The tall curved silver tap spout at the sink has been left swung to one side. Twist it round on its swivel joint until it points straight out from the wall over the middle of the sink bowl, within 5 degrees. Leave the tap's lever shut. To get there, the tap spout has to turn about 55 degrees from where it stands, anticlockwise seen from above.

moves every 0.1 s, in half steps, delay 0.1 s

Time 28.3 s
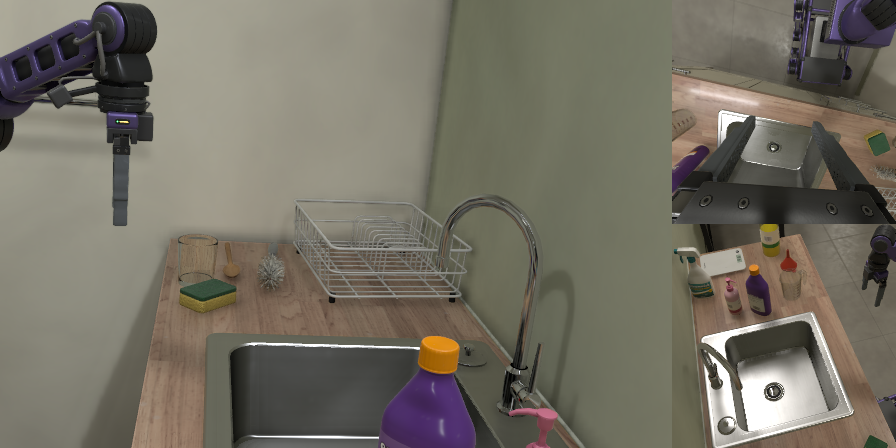C515 R432578514500600500473500596080e365556553

hold
R506500505500500498500
R515502509500500496500
R530504519501502490500
R548506528503502484500
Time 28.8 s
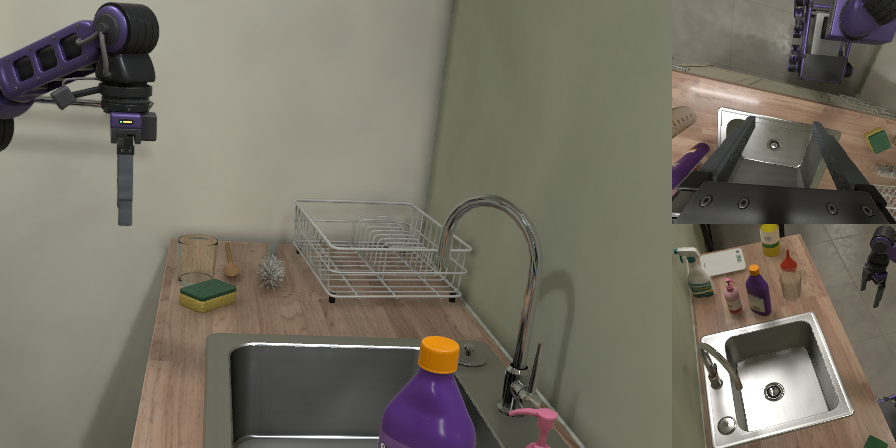C515 R434578516502600500473501596080e365556553

R563506538504502480500
R576510545504504476500
R588510552504504472500
R594510554505504470500
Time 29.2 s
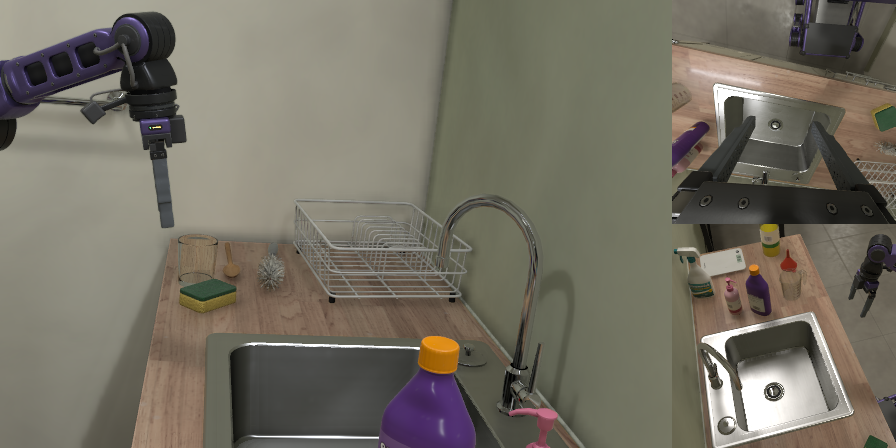C515 R449580524518598502476502597080e365556554

R597510557507504470500
R597510557507504468500
R596508555505504468500
R597508557505504470500
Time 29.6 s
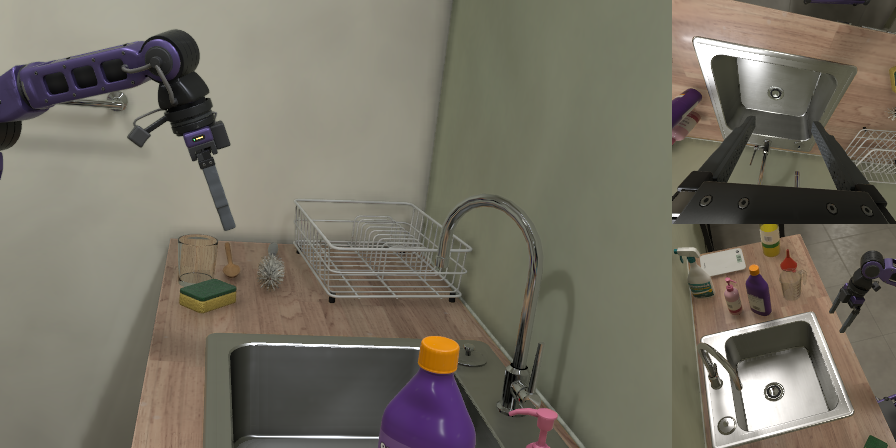C515 R469582537539592506479503598080e366556556

R598510555505504470500
R596510553505504470500
R596508553505504470500
R598510553505504470500
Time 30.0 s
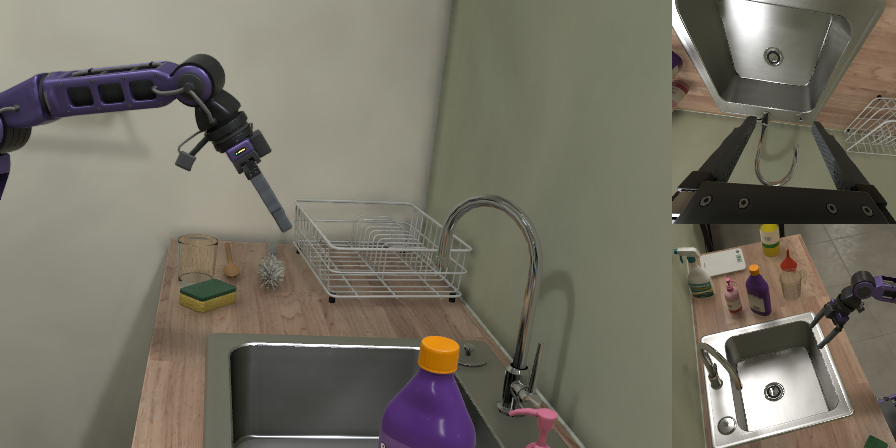C515 R490584549558581507483503598080e369557558

R598510551505504468500
R596508551507504468500
R596510549507506470500
R598510547505504470500
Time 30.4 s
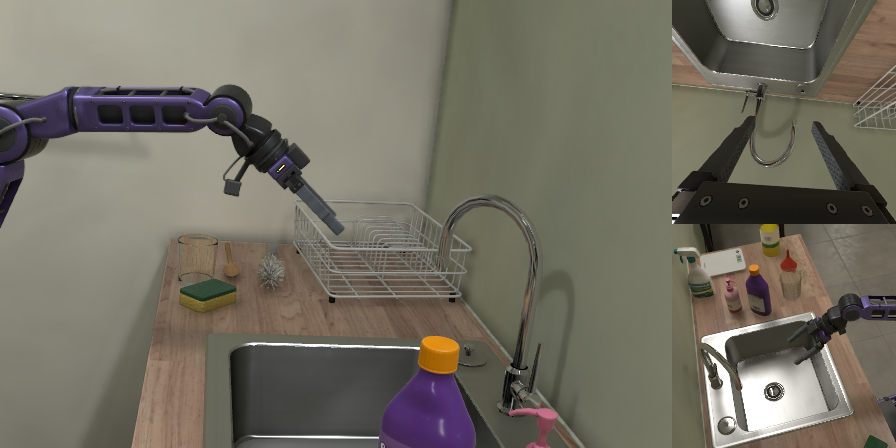C515 R511586561575566509487502599080e376559561

R596510545505504470500
R591510540505504470500
R585510536502504472500
R578512527502504476500
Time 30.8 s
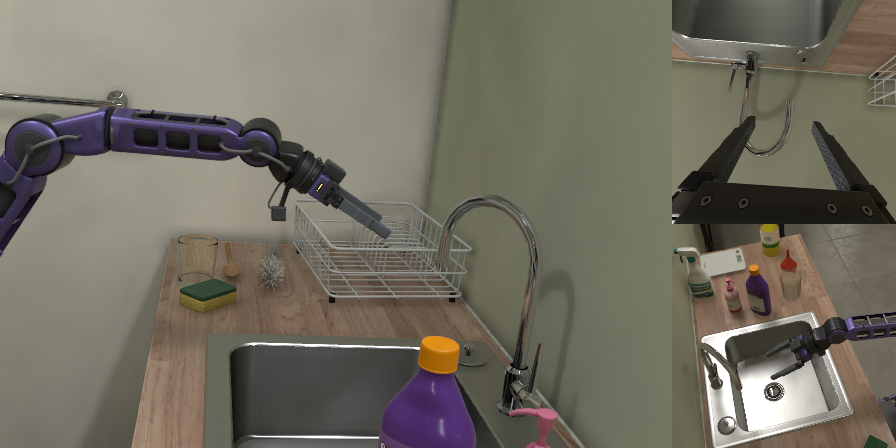C515 R529588570586551508490501599080e387564564

R567512520504504480500
R555510513504502482500
R539508509501500488500
R526506504501500494500
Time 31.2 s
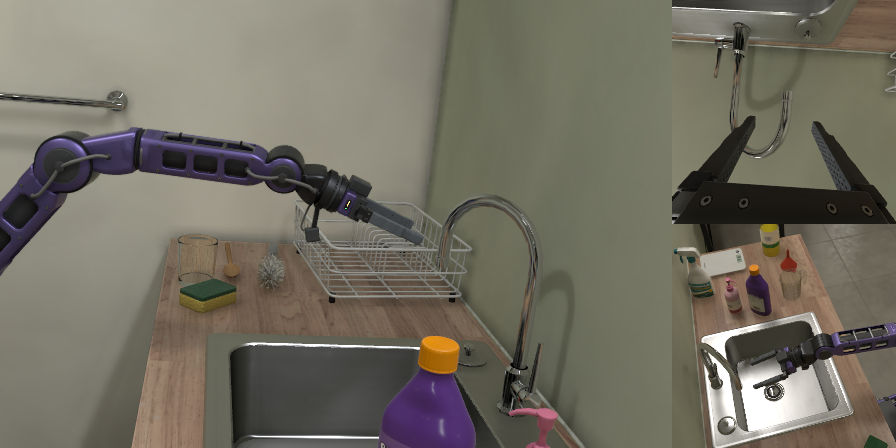C515 R545591575593536507492500600080e397571567

R514504501
R504502500500500498500
R500500500
hold
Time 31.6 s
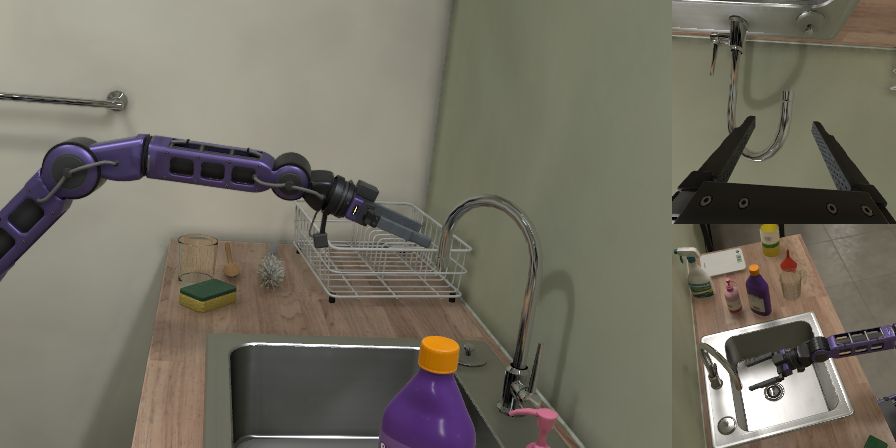C515 R548592575594534507492500600080e400573567

hold
R508504503
R524512506
R539520507
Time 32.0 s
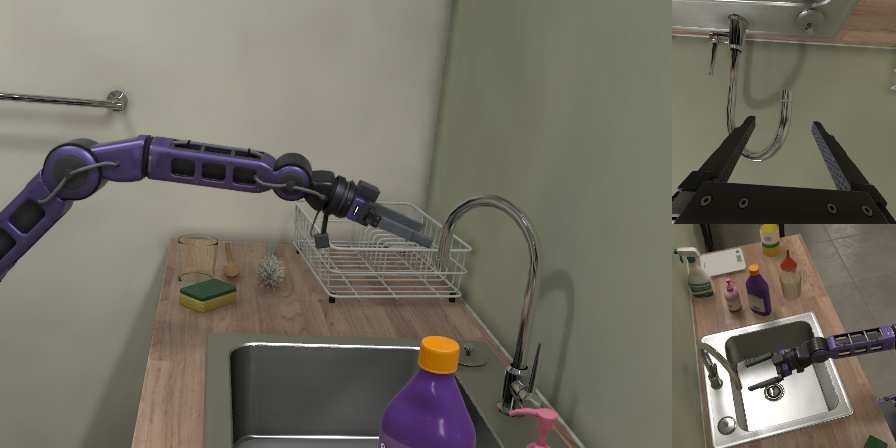C515 R549592576594534507492500600080e401574567

R547522508
R550522506
R548522506500500500460
R536514503500502500460
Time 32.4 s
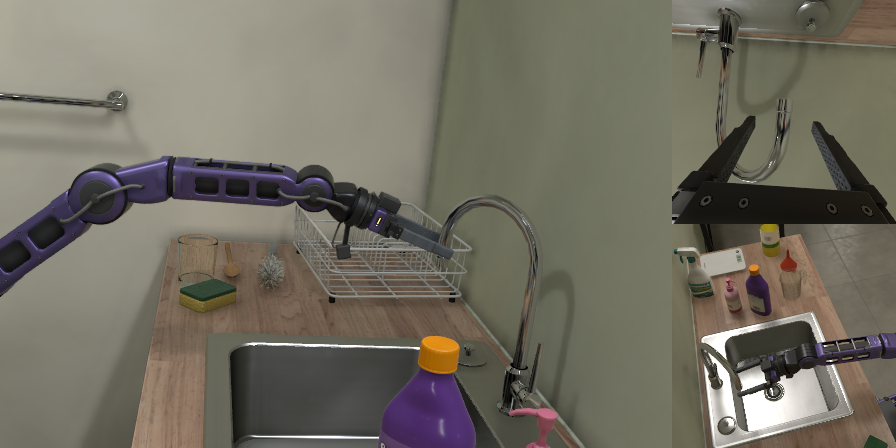C515 R559597577594534507492500600080e411583568

R524508502500500500460
R512504501500500498460
R504502498500500498460
R500500502500500500469
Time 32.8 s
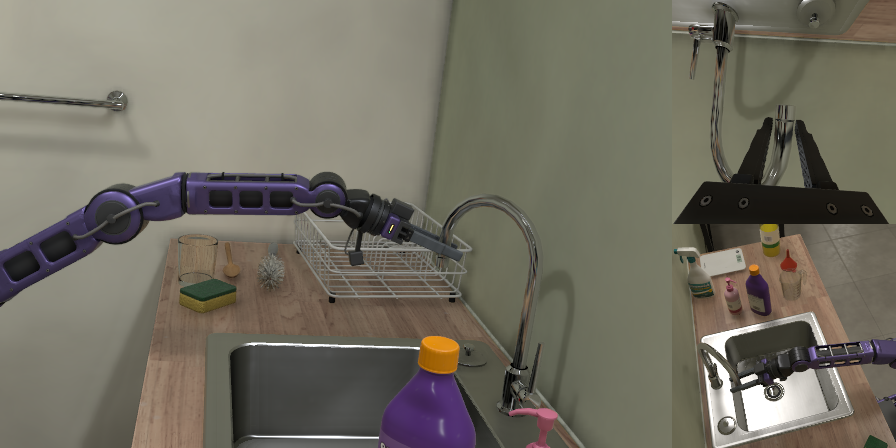C515 R564599578594534507493500600024e417592569

R500498502
hold
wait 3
R500496502
hold
